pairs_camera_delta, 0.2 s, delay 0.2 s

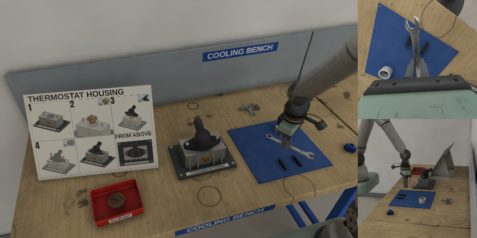R 378 88 991, 5 75 66, -65 53 -55, 12. Camera 1657, -1 -75 -66

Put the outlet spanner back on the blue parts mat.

position x=+15 y=+22 z=+24 rotation rx=-2.4 ry=-27.6 rz=-26.6 grip=-12
